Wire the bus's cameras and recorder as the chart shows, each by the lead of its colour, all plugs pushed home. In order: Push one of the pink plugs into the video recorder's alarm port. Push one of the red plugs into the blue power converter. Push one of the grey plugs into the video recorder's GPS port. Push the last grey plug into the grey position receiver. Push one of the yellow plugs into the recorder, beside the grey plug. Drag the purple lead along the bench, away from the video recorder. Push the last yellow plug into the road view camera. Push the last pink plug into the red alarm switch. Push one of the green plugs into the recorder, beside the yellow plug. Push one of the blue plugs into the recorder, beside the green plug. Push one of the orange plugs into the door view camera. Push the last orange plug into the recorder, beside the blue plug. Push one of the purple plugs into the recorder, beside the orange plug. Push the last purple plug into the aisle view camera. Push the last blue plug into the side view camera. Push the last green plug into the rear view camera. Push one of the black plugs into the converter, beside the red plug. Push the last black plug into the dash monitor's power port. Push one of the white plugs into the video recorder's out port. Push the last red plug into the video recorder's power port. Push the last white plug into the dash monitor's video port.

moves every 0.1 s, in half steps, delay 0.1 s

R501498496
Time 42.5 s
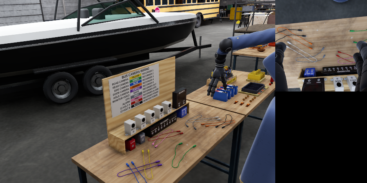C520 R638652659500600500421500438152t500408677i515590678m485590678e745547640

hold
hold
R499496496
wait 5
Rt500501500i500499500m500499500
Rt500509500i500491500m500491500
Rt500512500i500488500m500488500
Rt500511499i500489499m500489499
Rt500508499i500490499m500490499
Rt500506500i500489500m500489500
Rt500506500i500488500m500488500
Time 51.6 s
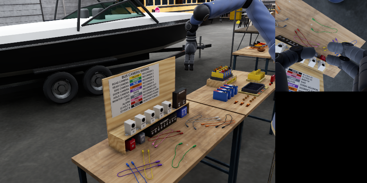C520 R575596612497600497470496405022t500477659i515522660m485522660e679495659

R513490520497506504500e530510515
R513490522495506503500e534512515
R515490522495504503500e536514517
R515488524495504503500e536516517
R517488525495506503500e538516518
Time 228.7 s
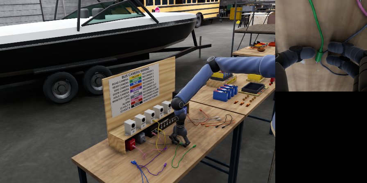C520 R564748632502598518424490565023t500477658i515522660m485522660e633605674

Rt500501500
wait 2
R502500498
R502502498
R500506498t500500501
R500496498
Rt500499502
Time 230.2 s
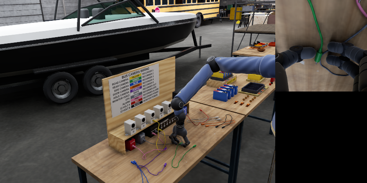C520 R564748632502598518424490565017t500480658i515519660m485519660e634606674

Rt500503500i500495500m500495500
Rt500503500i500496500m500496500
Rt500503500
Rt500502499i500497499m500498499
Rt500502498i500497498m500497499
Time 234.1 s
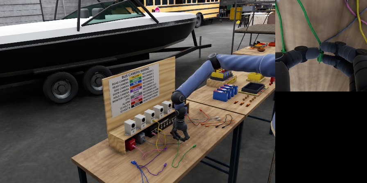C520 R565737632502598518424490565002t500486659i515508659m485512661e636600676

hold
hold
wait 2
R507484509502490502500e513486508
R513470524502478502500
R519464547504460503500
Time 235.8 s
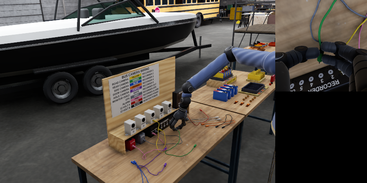C520 R558735666471596503419478446002t500486659i515508660m485512661e670592690

R434530551499450508500e459514490
R441526540497466504500
R457516528500484502500
R478506515
R495502503
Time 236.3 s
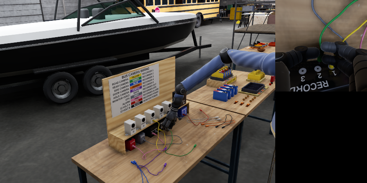C520 R545741676469595494436475427002t500486659i515508660m485512661e662594688

hold
R502496498
hold
hold
R495494503
R491492509
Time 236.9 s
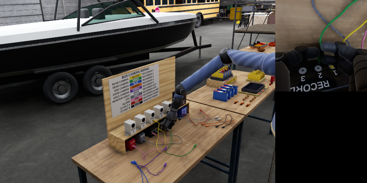C520 R545741676468595495436475427002t500486659i515508660m485512661e661594687

R488492510
R491496509
R491500507
R491502507
R491498507
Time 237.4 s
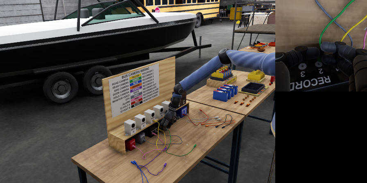C520 R542741679468595495436475427002t500486659i515508660m485512661e659595687

R491494507
hold
hold
R498496500
hold
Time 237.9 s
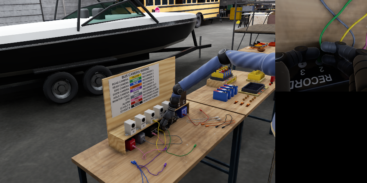C520 R541741680468595495436475427002t500486659i515508660m485512661e658595686

hold
R495494503
R493492507
R488492510
R486494512
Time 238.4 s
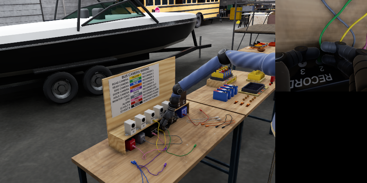C520 R541741681469595495436475427002t500486659i515508660m485512661e657595686

R484494512
R486494512
R484494514500500502500
R482494513
R482494513
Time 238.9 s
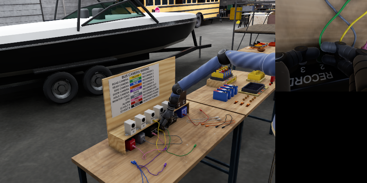C520 R540741682469595494437474427002t500486659i515508659m485512661e656596686

hold
hold
R489494508t500513491i500492495m500487493
R493494505t500505496i500500498m500496496
R496494501t500495499i500510500m500506498
R498494500t500491500i500512501m500509499
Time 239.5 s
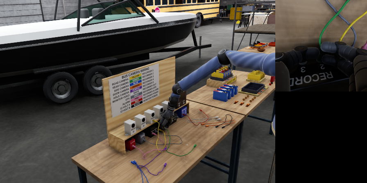C520 R540741682468595494437474427003t500485658i515510659m485513660e657596686

Rt500491501i500512502m500510501
R505490493i500506501m500510502
R515482482t500499500m500509502e504494503
R531474470e521486507
R545458454m500499500e534480513
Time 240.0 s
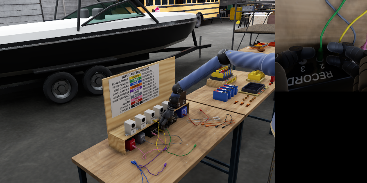C520 R541740680468595494437474427024t500477659i515522660m485524660e660593687

R554444437500500498500m500497500e547478513
R546434424503500496500e539478512
R529428415503502496500m500498500e518474505
R508436406503502494500e488482500
R486436403501502494500e459476490
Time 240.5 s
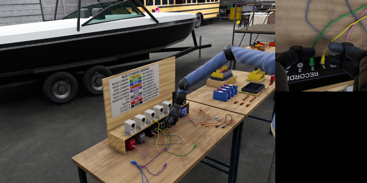C520 R552725663469595497435476427022t500477658i515522660m485522660e669587690

R468452400501502492500
R452460402503502492500
R440470402503502492500
R433478407503502494500e391486457
R428488412503502494500e384486448
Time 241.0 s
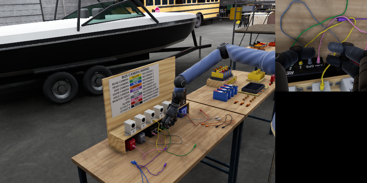C520 R541715638474597499433482428022t500477659i515522660m485521660e647582682

R424494416503502494500e383498442
R421504417503504494500e390508439
R419506421503504496500e391512433
R418512423503502496500e394516427
R416512427503502496500e400516424
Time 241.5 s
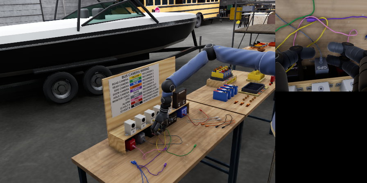C520 R520716618479598502430487430022t500477659i515522660m485521660e618582666

R416518427503502496500e405522421
R415520431
R413522430502502498500
R415524435504502499500e413530404
R417530433e418530401
